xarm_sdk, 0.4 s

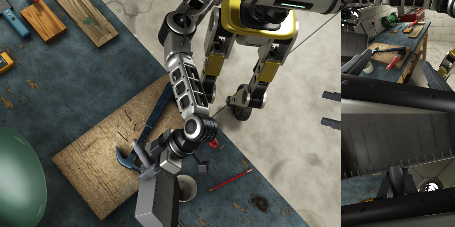R 655 -402 295, 35 -51 -79, 89 -8 44, 22. L 431 93 312, -23 -95 -21, -86 30 -40, 110. Camera 888 -465 1330, -36 11 -93, -6 99 14
right.set_servo_cartesian([655.1, -402.3, 294.7, 150.5, 25.5, 71.3])
right.set_gripper_position(168)
left.set_servo_cartesian([431.3, 93.4, 311.9, -117.9, -62.8, -168.2])
left.set_gripper_position(850)

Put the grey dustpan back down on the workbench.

right.set_servo_cartesian([593.5, -435.8, 301.3, 147.4, 17.1, 56.6])
right.set_gripper_position(1)
left.set_servo_cartesian([430.8, 93.2, 312.2, -117.9, -62.8, -168.2])
